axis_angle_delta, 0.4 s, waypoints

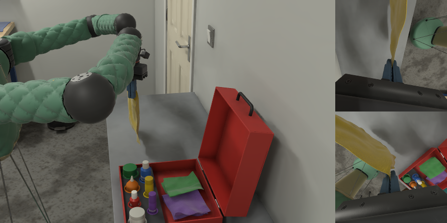R 620 -86 259, 0 0 -100, 85 -53 0, 2. L 619 139 260, 0 0 -100, -100 8 0, 2. Base. Camera 532 -1376 831, 15 88 -45, 99 -17 1

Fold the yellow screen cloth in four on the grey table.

right position: 0.3 0.0 -0.9; rotation: 0.16 0.00 0.99 0.1; gripper: 0.0
left position: 0.2 0.0 -1.0; rotation: 0.02 0.75 0.67 0.3; gripper: 0.0
base: 0.0 0.0 0.0
